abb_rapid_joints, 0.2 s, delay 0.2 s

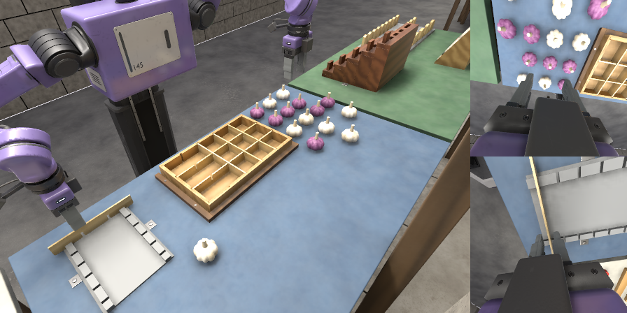R joints 149 107 30 121 -65 -116 -30, 379 -431 67, 1 0 -100, 100 1 1, 22. L joints 165 24 -2 116 -14 -59 28, 442 328 172, 0 0 -100, 2 -100 0, 60. Torso joints 710. Base. Camera 933 -426 582, -55 51 -66, 71 70 -5
T_ROB_R: MoveAbsJ [149.0,106.5,29.6,120.8,-64.9,-116.3,-29.7], vmax, fine, tool0;
T_ROB_R: g_MoveTo 21.8;
T_ROB_L: MoveAbsJ [164.9,24.4,-2.1,115.7,-14.1,-59.4,27.9], vmax, fine, tool0;
T_ROB_L: g_MoveTo 60.0;
Set_torso [709.7];
Set_base [0.0,0.0,0.0];

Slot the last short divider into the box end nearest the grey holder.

T_ROB_R: MoveAbsJ [151.2,103.7,21.0,122.9,-70.2,-108.2,-29.1], vmax, fine, tool0;
T_ROB_L: MoveAbsJ [164.9,24.3,-2.1,115.7,-14.0,-59.5,27.9], vmax, fine, tool0;
